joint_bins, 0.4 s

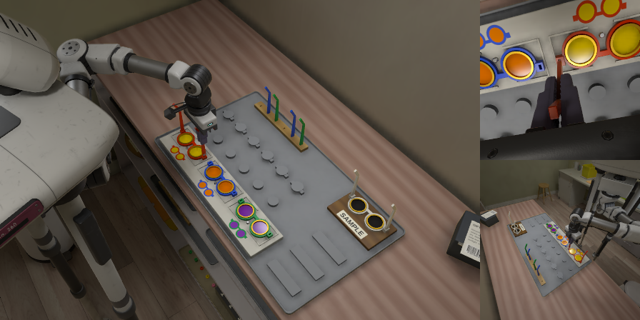R joints -55 97 81 132 78 92 122, 582 -73 113, -1 0 -100, 33 94 0, 5. Torso joints 606. Base. Camera -111 -735 1134, 52 39 -76, 59 -81 -1

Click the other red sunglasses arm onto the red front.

128 127 130 128 130 127 128 0 128 128 128 128
